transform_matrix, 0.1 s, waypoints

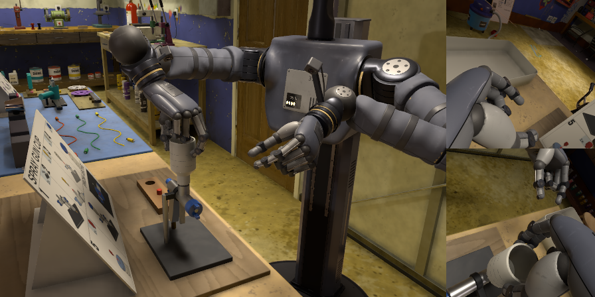R 578 -21 1031, 0 0 -100, -23 97 0, 47, tips 15 14 124, 24 77 125, 6 76 125, -10 41 65, -21 39 59. L 551 142 1043, 64 -64 -43, -71 -71 0, 23, tips 16 -20 125, 15 -74 126, 6 -43 74, -10 -40 66, -22 -39 59. Base. Camera 1115 513 1311, -73 -59 -35, -63 78 1
right matrix: -0.972 -0.234 -0.004 0.578 -0.234 0.972 -0.005 -0.021 0.005 -0.004 -1.000 1.031; gripper: 0.047; thumb: 0.015 0.014 0.124; index: 0.024 0.077 0.125; middle: 0.006 0.076 0.125; ring: -0.010 0.041 0.065; little: -0.021 0.039 0.059
left matrix: 0.301 -0.707 0.640 0.551 -0.300 -0.707 -0.640 0.142 0.905 0.001 -0.425 1.043; gripper: 0.023; thumb: 0.016 -0.020 0.125; index: 0.015 -0.074 0.126; middle: 0.006 -0.043 0.074; ring: -0.010 -0.040 0.066; little: -0.022 -0.039 0.059
base: 0.000 0.000 0.000

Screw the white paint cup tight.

right matrix: -0.982 0.190 -0.006 0.577 0.190 0.982 -0.003 -0.022 0.005 -0.004 -1.000 1.032; gripper: 0.030; thumb: 0.017 0.036 0.121; index: 0.023 0.067 0.124; middle: 0.006 0.067 0.123; ring: -0.010 0.041 0.063; little: -0.020 0.039 0.056
left matrix: 0.301 -0.707 0.640 0.551 -0.301 -0.708 -0.639 0.142 0.905 0.000 -0.426 1.043; ring: -0.010 -0.040 0.065; little: -0.021 -0.039 0.059
base: 0.000 0.000 0.001
